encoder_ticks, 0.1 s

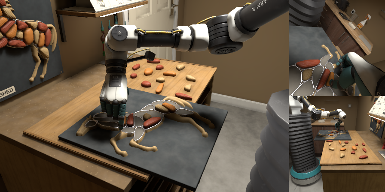R joints 4 54 90 90 -86 -78, 368 -421 66, 0 0 -100, 20 98 0, 35, tips 15 13 124, 15 81 125, 6 44 74, -10 41 66, -22 39 60. Torso joints 443. Base. Camera 414 189 471, -16 -86 -47, -98 19 -1
2097,2662,3075,3070,1065,1163,35,15,13,124,15,81,125,6,44,74,-10,41,66,-22,39,60,443,0,0,2048

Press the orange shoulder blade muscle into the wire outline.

2102,2643,3062,3052,1062,1153,35,14,12,124,15,80,125,6,44,74,-10,41,66,-21,39,60,443,0,0,2048
